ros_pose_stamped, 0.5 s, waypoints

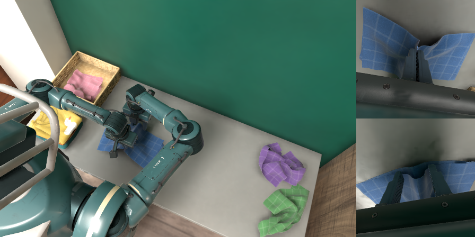R 465 -71 815, -8 -1 -100, 2 -100 1, 46. L 352 -71 842, 7 -1 -100, 0 100 -1, 2. Base. Camera -14 -397 1911, 46 15 -88, 39 -92 5
right_pose: {position: {x: 0.4653, y: -0.0708, z: 0.8147}, orientation: {x: 0.999, y: 0.009, z: -0.039, w: 0.004}}
right_gripper: {position: 0.0456}
left_pose: {position: {x: 0.3519, y: -0.0707, z: 0.8424}, orientation: {x: -0.001, y: 0.999, z: -0.004, w: 0.037}}
left_gripper: {position: 0.0019}
base: {forward: 0.0000, left: 0.0000, turn_left: 0.000}

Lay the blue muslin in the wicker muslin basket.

right_pose: {position: {x: 0.4632, y: -0.0702, z: 0.7911}, orientation: {x: 0.999, y: 0.009, z: -0.045, w: 0.004}}
left_pose: {position: {x: 0.3519, y: -0.0708, z: 0.8423}, orientation: {x: -0.001, y: 0.999, z: -0.004, w: 0.037}}
left_gripper: {position: 0.0000}
base: {forward: 0.0000, left: -0.0001, turn_left: 0.000}
